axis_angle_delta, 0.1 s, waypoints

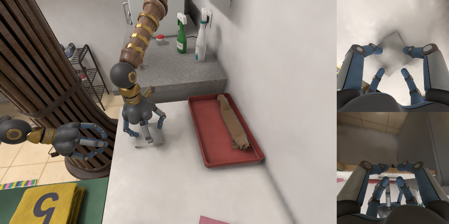R 403 -210 833, 56 46 -69, -8 86 51, 40, tips 0 -30 179, 30 0 179, 0 30 179, -30 0 179. L 584 -100 862, 14 1 -99, 80 59 12, 84, tips 0 52 179, 51 0 179, 0 -52 179, -52 0 179. Base. Camera 834 -444 1419, -26 62 -74, 94 33 -5

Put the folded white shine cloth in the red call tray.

right position: -0.5 -0.4 -0.1; rotation: -0.22 0.81 -0.54 0.8; gripper: 3.9; index: 0.0 0.0 0.0; middle: 0.0 0.0 0.0; ring: 0.0 0.0 0.0
left position: 0.1 0.1 -0.1; rotation: 0.07 0.12 -0.99 15.8; gripper: 8.4; thumb: 0.0 0.0 0.0; index: 0.0 0.0 0.0; middle: 0.0 0.0 0.0; ring: 0.0 0.0 0.0
base: 0.0 0.0 0.0
